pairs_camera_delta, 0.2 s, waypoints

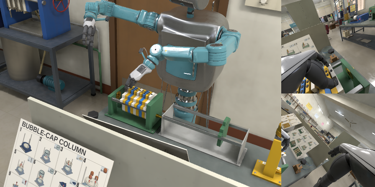R -258 -253 1540, -6 100 6, -6 6 -100, 96, tips 15 -12 123, 21 106 124, 4 106 125. L -54 -33 1534, -38 70 61, 52 -38 76, 31, tips 17 -15 124, 15 -78 125, 7 -45 63. Base. Camera 961, 2 -85 -53

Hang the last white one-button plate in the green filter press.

R: position x=+0 y=+0 z=+0 index index_x=+0 index_y=+0 index_z=+0 middle middle_x=+0 middle_y=+0 middle_z=+0 | L: position x=+24 y=-7 z=-22 rotation rx=-0.1 ry=-0.1 rz=+0.0 grip=+5 thumb thumb_x=-2 thumb_y=+3 thumb_z=+0 index index_x=+0 index_y=-3 index_z=+0 middle middle_x=+0 middle_y=+1 middle_z=+5 | base forward=+0 left=+0 turn_left=+0.0
